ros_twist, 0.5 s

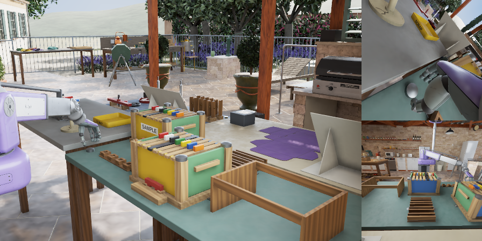R 632 557 833, 4 -9 -99, 90 43 0, 55, tips 15 13 122, 21 82 123, 4 83 122, -13 84 120, -28 84 106. Base. Camera -146 -1085 1398, 62 74 -25, 76 -65 0

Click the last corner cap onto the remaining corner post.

twist: {linear: {x: 0.000, y: -0.001, z: -0.059}, angular: {x: 0.00, y: 0.00, z: 0.00}}
gripper: {position: 0.055}
thumb: {thumb_x: 0.000, thumb_y: 0.000, thumb_z: 0.000}
index: {index_x: 0.000, index_y: 0.000, index_z: 0.000}
middle: {middle_x: 0.000, middle_y: 0.000, middle_z: 0.000}
ring: {ring_x: 0.000, ring_y: 0.000, ring_z: 0.000}
little: {little_x: 0.000, little_y: 0.000, little_z: 0.000}
cmd_vel: {linear: {x: 0.000, y: 0.000}, angular: {z: 0.000}}
